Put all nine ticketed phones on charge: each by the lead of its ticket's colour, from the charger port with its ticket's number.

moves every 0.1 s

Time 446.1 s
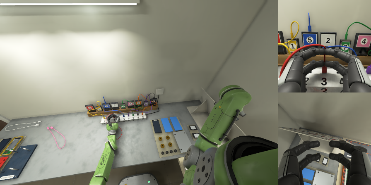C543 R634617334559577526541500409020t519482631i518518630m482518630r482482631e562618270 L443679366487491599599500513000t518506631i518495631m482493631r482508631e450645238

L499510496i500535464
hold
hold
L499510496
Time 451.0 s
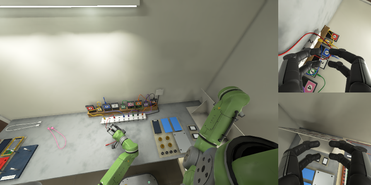C543 R634618334559577526541500409020t519482631i518518630m482518630r482482631e562619269 L446677336431519569459410484018t518517631i518483631m482483631r482516631e448644231

L499498495502494490500
L500497491505487479500
L501496490506483474500
L501496491505483474500
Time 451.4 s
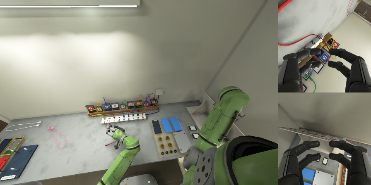C543 R634618334559577526541500409020t519482631i518518630m482518630r482482631e562619269 L446676332427535559440426470018t518517631i518483631m482483631r482516631e449643232

L501496491504482474500
L501496491504481475500
L500496491504481475500
L499497491504481476500
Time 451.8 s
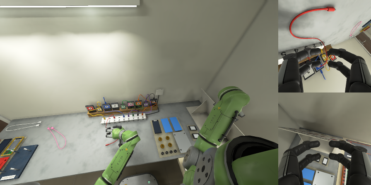C543 R634619334559577526541500409020t519482631i518518630m482518630r482482631e562619269 L447676329431558543429453448018t518517631i518483631m482483631r482516631e451642235

L500498491503480476500
L500498491503479476500
L499498491503479477500
L499499490502479477500
